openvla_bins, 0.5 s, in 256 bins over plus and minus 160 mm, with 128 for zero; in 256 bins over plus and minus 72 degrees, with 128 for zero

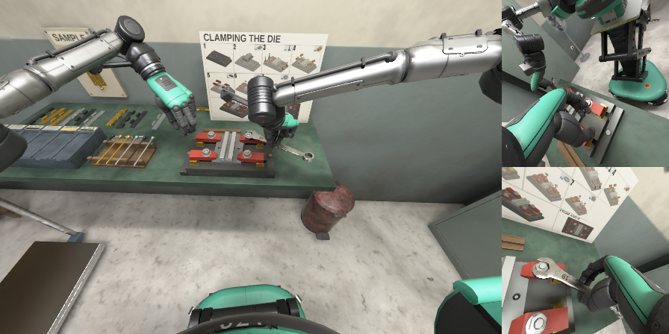R 71 -77 514, 2 61 79, 58 -66 48, 14, tips 14 32 124, 23 61 125, 7 61 125, -10 43 56, -22 42 51. L -199 -112 480, -1 64 77, -83 -43 35, 27, tips 15 -26 124, 23 -67 126, 6 -68 125, -10 -40 66, -21 -39 59. Base. Camera 429, 1 -65 -76

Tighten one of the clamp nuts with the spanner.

126 132 126 128 132 133 0 128 129 128 128 128 128 128 128 128 128 128 128 128 128 128 128 128 128 128 128 128 70 128 128 128 128 128 128 128 128 128 128 128 128 128 128 128 128 128 128
